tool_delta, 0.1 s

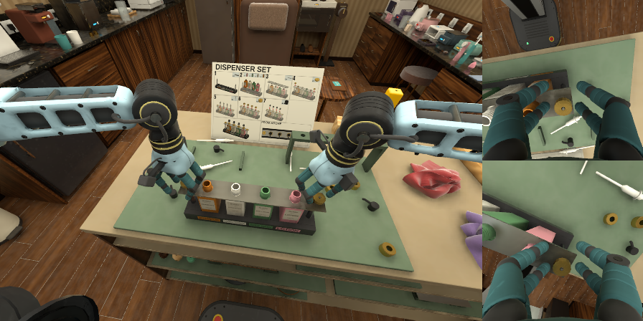R 186 391 251, -3 100 7, 95 0 31, 39, tips 19 -28 131, 19 27 131, -19 28 131, -19 -28 131. L -148 389 260, -2 100 -7, -95 0 30, 39, tips 19 28 131, 19 -27 131, -19 -28 131, -19 28 131. Base. Camera 545, 0 74 67, 100 0 0

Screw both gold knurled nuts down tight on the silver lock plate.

R500499500499501504478t500512500i500489500m500488500r500511500 L499503501499501503478t500489500i500512500m500512500r500488500 B500500500
